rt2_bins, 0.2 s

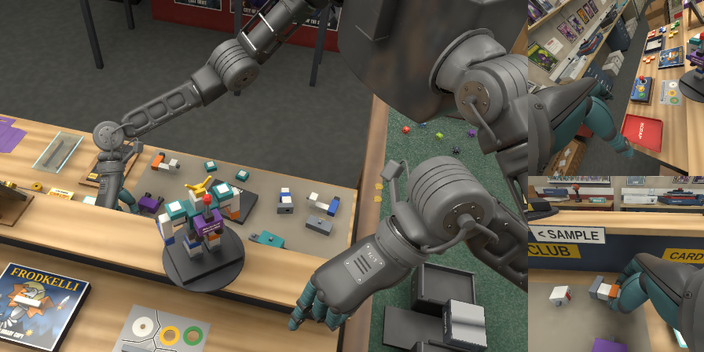R 606 -111 34, -31 43 -85, 80 60 0, 12, tips 15 28 124, 15 66 125, 6 44 65, -10 41 57. L 431 398 398, 0 0 -100, -100 0 0, 72, tips 15 12 123, 15 -105 124, 6 -43 75, -10 -40 67. Base. Camera 671 592 979, -34 -57 -75, -89 46 6

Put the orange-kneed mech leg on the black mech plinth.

0 117 116 148 123 114 150 255 128 128 128 128 128 128 128 128 128 128 129 127 128 128 128 128 128 128 64 128 128 128 128 128 128 128 128 128 128 128 128 128 128 128
